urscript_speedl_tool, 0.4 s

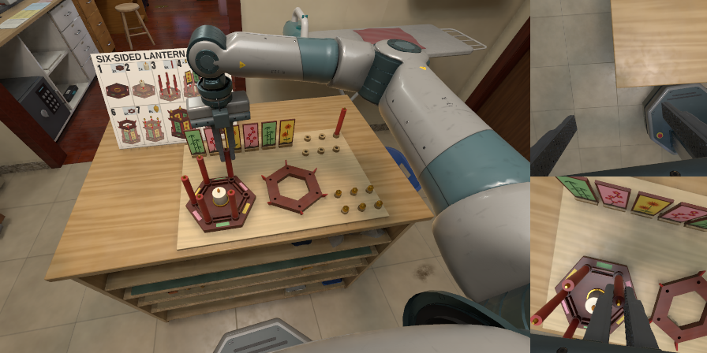R -99 439 436, 0 100 0, 97 0 25, 16. L -515 350 158, 0 100 0, 97 0 25, 128. Base. Head -14 50. Camera 579, 0 77 64, 100 0 0

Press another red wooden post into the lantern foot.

speedl(in_tool([0.002, 0.000, 0.039, 0.00, 0.00, 0.00]), a=5) # right
rq_move(255) # right
speedl(in_tool([0.000, 0.000, 0.000, 0.00, 0.00, 0.00]), a=5) # left
rq_move(0) # left
set_base([0.000, 0.000, 0.000])
set_head([0.00, 0.00])
